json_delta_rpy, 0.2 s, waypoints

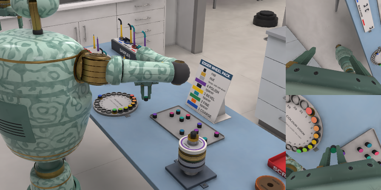R 440 -257 87, 0 0 -100, 56 -83 0, 19. L 394 483 336, 0 0 -100, 23 -97 0, 110. Base. Camera -941 -879 911, 80 37 -47, 42 -91 0

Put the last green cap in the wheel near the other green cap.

{"right": {"position": {"x": -19.9, "y": 32.1, "z": -0.1}, "rotation": {"roll": 0.1, "pitch": 0.3, "yaw": 10.0}, "grip": 0.00}, "left": {"position": {"x": 0.0, "y": 0.1, "z": -0.1}}, "base": {"forward": 0.0, "left": 0.1, "turn_left": 0.0}}
